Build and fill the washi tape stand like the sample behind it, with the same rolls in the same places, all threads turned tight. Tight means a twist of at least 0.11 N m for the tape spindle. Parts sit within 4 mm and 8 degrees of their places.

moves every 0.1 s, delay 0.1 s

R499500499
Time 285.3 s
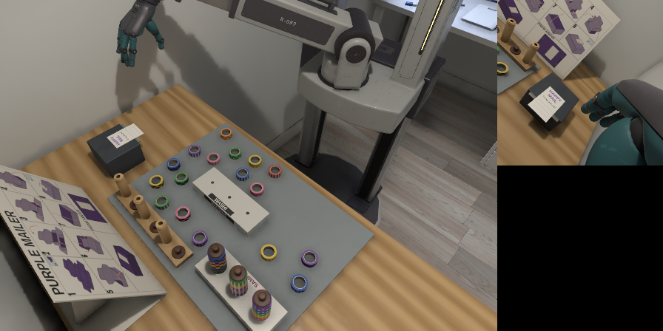C551 R423640467500600500437500422093t515490622i521603619m504605623r487605619l472601598e461599489

R499501499
Re500500500
hold
Re501498500
R500501499e501498500
Re501497499
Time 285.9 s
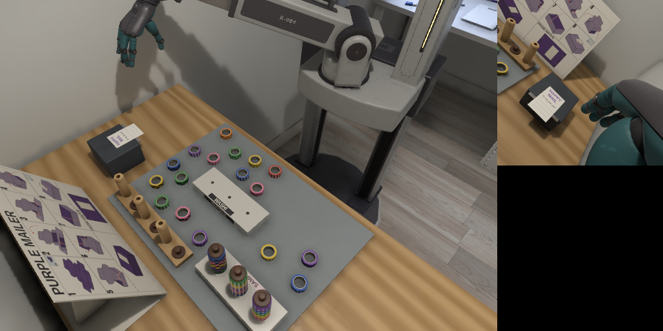C551 R423641467500600500437499422093t515490622i521603619m504605623r487605619l472601598e461599489

Re502497500
Re501497500
Re501496500
Re501496499
R500500499e501497500
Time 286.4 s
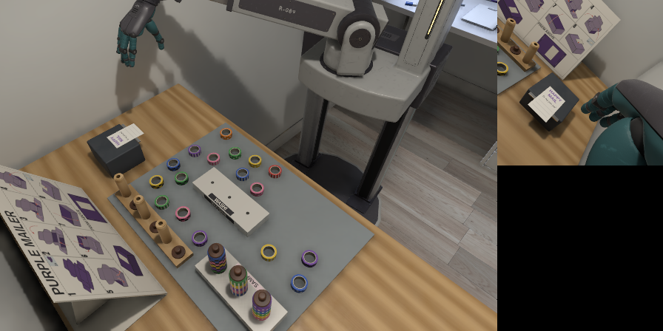C551 R423640467500600499437499422093t515490622i521603619m504605623r487605619l472602598e462597489

Re501497500
hold
hold
hold
hold
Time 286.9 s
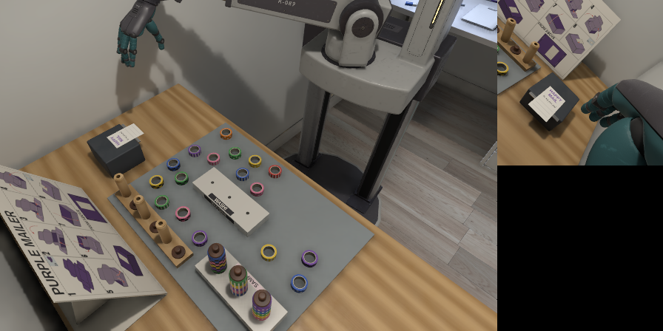C551 R423641467500600500437499422093t515490622i521603619m504605623r487605619l472602598e462596489

hold
hold
B495502500
B483507500
B467514500
R504497501 B455519501
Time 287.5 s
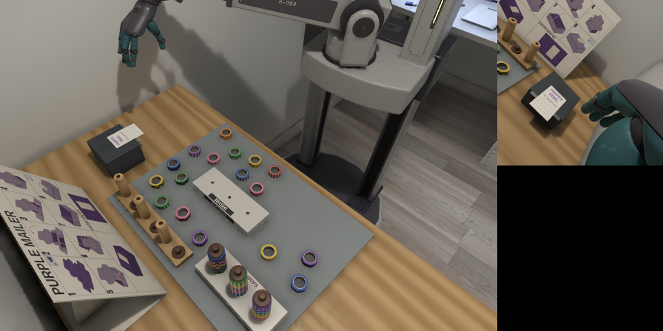C551 R425641468500600500437500422093t515490622i521603619m504605623r487605619l472602598e465596491

B450521501
B452520501
B459517500
B471513500
B485506500
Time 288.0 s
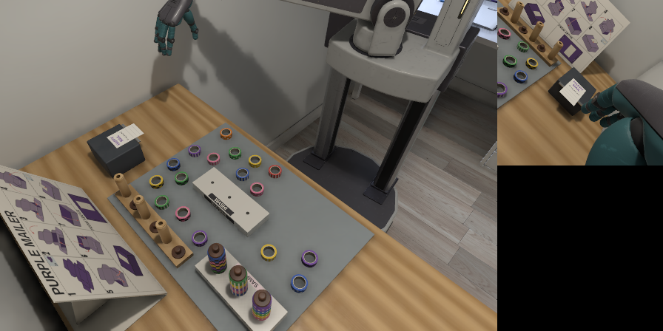C551 R449640480499600499437499422093t515490622i521603619m504605623r487605619l472602598e487596502

hold
hold
hold
hold
hold
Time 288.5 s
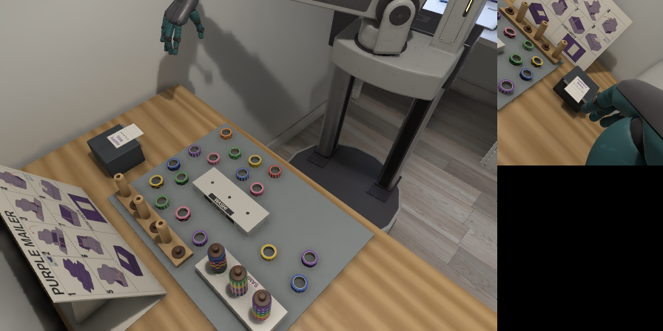C551 R451641481500600500437500422093t515490622i521603619m504605623r487605619l472602598e490596504

hold
hold
hold
Rr500499500
Ri501500500m501500500r500485503l500495503
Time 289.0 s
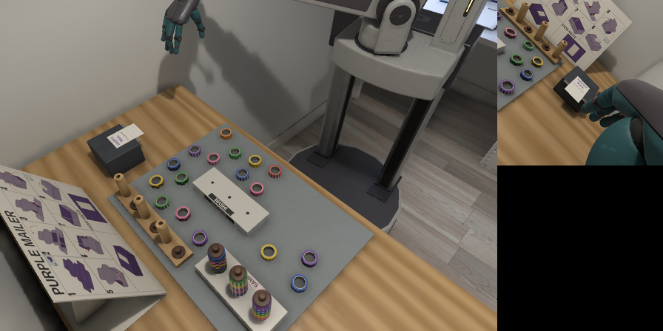C551 R452640482500600500437499422093t515490622i521603619m504605623r487605619l472602598e491596504

Ri502500500r500456498l502473507
Ri502500500m502500500r503435474l506447497
Rr504444459l509441476
Rr503471466l507460470
Rr502491479l504483477
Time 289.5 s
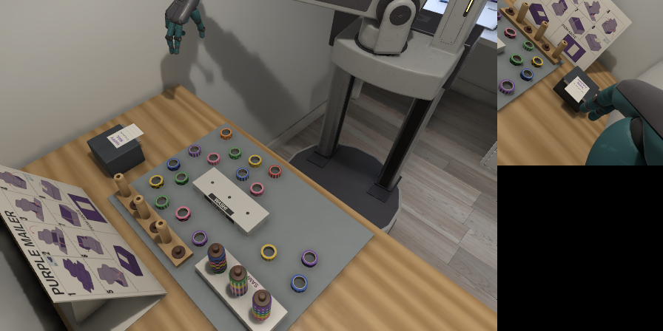C551 R452640482500600500437499422093t515490622i523603619m506605623r490536592l478542591e491596504

Rr500498493l502496491
R499500498t500502500i500499500m500499500r500499495l502498493
R495497488t500505500i500496501m500495500
R489495475500499500500t500508500i500493502m500492500l502499496
R482499458500497500500t500510500i500491503m500490500
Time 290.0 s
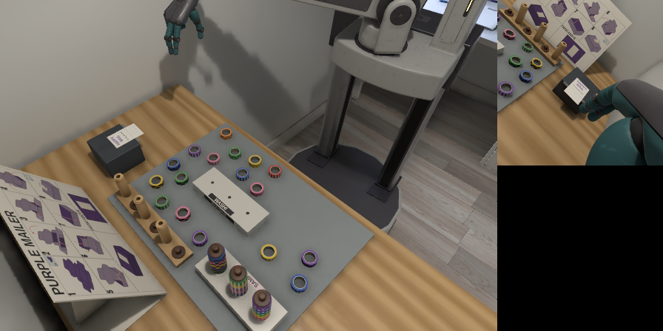C551 R451639479500600499437499422093t515493622i523601620m506602623r491532579l481533572e490595503

R477506447500496500500t500511500i500492503m500489500
R475511441500496500500t500511500i500491502m500489500
R475514440500496500500t500511500i500492501m500489500
R475516440500495501500t500509500i500490501m500489500
R474516440499494501500t500507500i500490500m500489500
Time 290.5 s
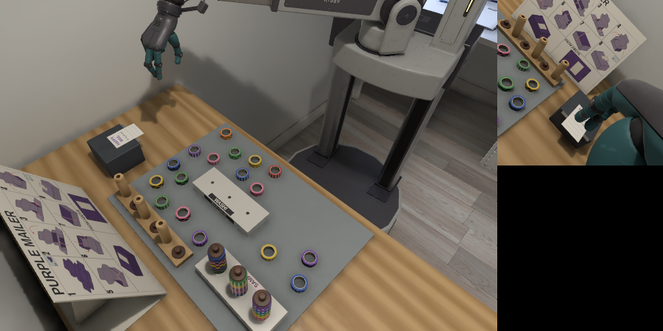C551 R439644451500600500443501418062t515510622i523587623m506585623r491532579l481532571e477597482

R474517440499494500500t500505500i500489500m500489500
R475518441500495500500t500505500i500491500m500495500
R475519442500495501500t500506500i500497500m500496500
R475520442499494501500t500504500i500498500m500499500
R475521442499494500500t500505498i500493499m500494498r500499498l501500499
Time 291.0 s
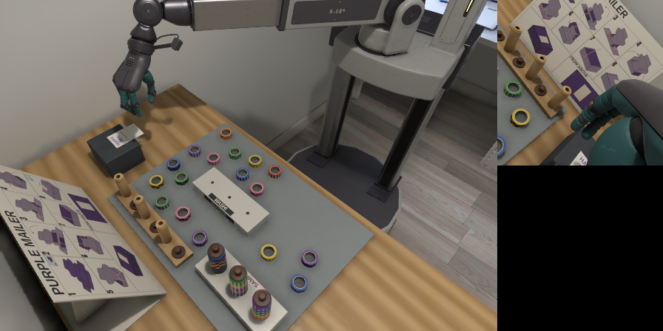C551 R425653421500600501452501412041t515519622i523575623m506574623r491532579l481532571e461604457

R476522442500495500500t500497500i500498500m501500500r500500499l501500500
R476523443500496501500t500499500m500501500
R477525446499496501500t500500501i500502500m500501500
R481524457t501516497i500493499m500493498r500499497l501500498
R487522470499498500500t500501500i500501500m500501500r500499500l501500500
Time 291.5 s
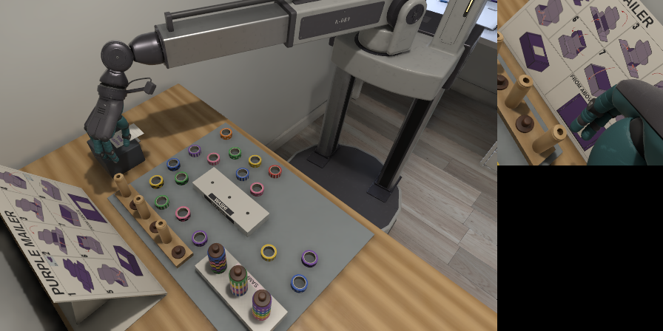C551 R413664392500600500459501409037t515520622i523572623m506572622r491532578l482532570e445614431

R493513485t499499500m500502501
R498505495r500500501
hold
hold
R502509498t500502500i500498500m500499500
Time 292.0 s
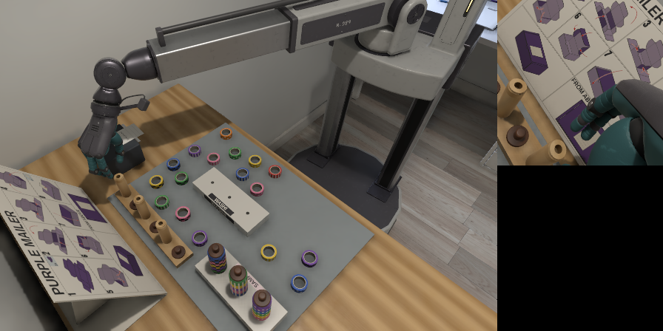C551 R410669387500600500460500408036t515522622i523573623m506573623r491531578l482532570e440619425

R503518496t500505500i500495500m500495500
R503521496t500508500i500491500m500492500
R502519498501500501500t500510500m500490500
R501516499t500504500i500494500m500495500
R500510499500500500500t500503500i500495499m500496500
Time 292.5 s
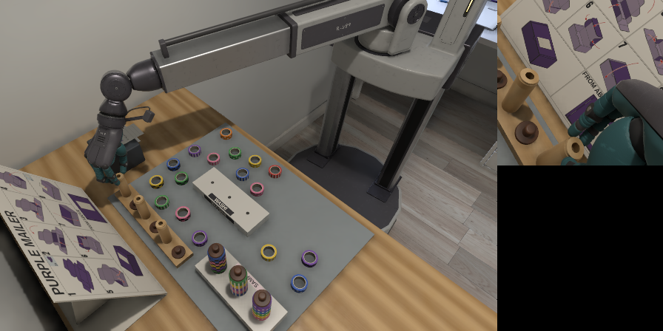C551 R412678385500600501460500408020t515530622i523565623m506564623r491531578l482532570e442626423

R500505500t501505498i500495499m500497499r500500499
Rt502515495i499492498m500493497r500499496l501500497
Rt503522491i498490497m500491495l502499496
Rt503520492r500499496
R500498500t502520492i498488497m499490496r500499496l502499496
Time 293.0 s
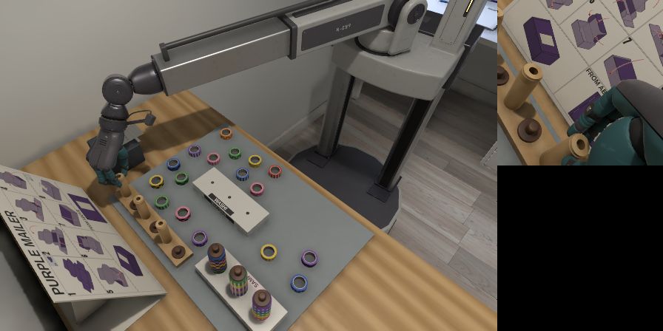C551 R412679385500600500460500408017t515531621i524564623m507563622r491530575l483531567e442629423

R502487500500496500500r500499496l501499496
R508475500500490500500t502519493r500499496l501499496
R524471503500478500500r500499496l501500496
R540475505500468500500r500499496
R547483506500462500500r500499496l501500498
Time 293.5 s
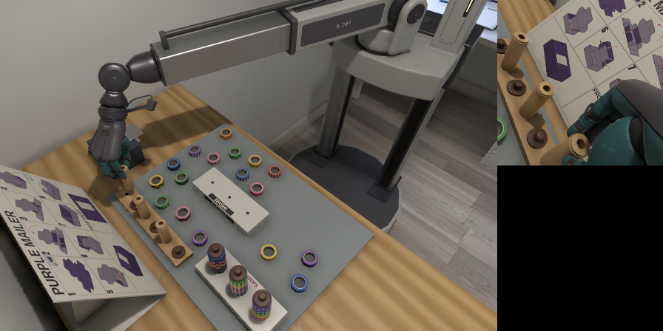C551 R418670386499600500481500402017t515531621i524564623m506563623r492529570l484530561e442622424

R547490505500459499500r500499496l500500498
R546495505501458498500
R544497505501458499500
R545499505500458499500r500500497l500501499
R546500505500458498500
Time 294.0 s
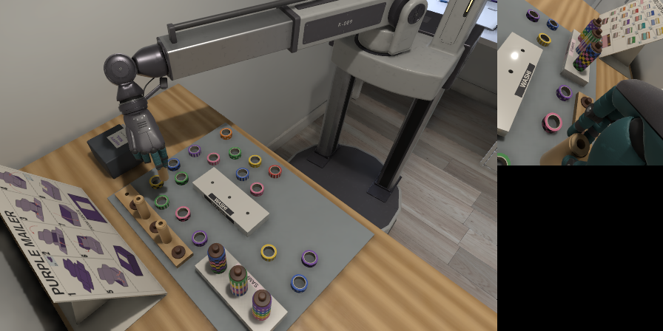C551 R442666389498600500552501414017t515531621i524564623m506563623r492528567l483530558e447617423

R549502506501458498500
R552503506501460499500
R546503505501469499500
R536503504501479499500r500501498
R520502502501489499500
